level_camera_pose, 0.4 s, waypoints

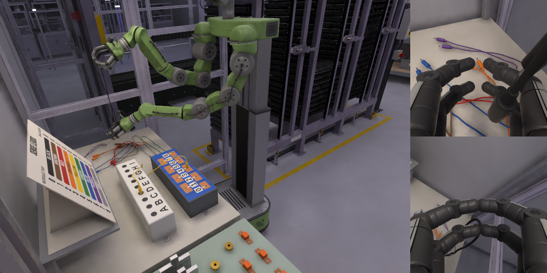R -544 231 1195, -81 41 -41, -58 -63 52, 0, tips 18 -5 131, 18 5 132, -18 9 131, -18 -5 132. L -572 628 1205, -87 48 -12, -14 0 99, 9, tips 18 13 146, 18 -13 147, -18 -13 146, -18 12 146. Base. Camera 1586, -3 49 87, 100 6 0
R364558549419541459442437552000t500500500i500500500m500500500r500500500 L357657551413548488486500599009t500500500i500500500m500500500r500500500 B500500500

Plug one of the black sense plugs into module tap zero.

R364548549419541459442437551000t500507495i500489493m500491495r500510494
